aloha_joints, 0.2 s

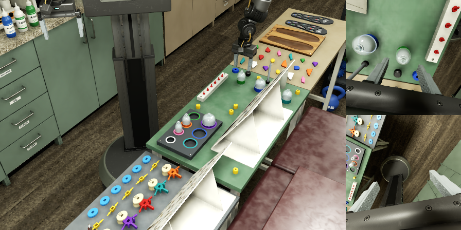R joints 130 37 -106 140 -71 27 -167, 364 -229 492, 0 0 -100, 0 -100 0, 110. L joints 37 91 -128 117 1 -26 47, 64 529 97, 0 0 -100, -66 -75 0, 62. Torso joints 917. Base. Camera 1623 23 1125, -77 8 -64, 12 99 -2
[0.647, 1.588, -2.234, 2.045, 0.022, -0.458, 0.824, 0.56, 2.269, 0.653, -1.843, 2.449, -1.244, 0.474, -2.913, 1.00, 0.917, 0.000, 0.000, 0.000]

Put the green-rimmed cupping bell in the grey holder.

[0.647, 1.587, -2.235, 2.044, 0.021, -0.460, 0.825, 0.56, 2.269, 0.652, -1.843, 2.451, -1.244, 0.475, -2.911, 1.00, 0.917, 0.000, 0.000, 0.000]
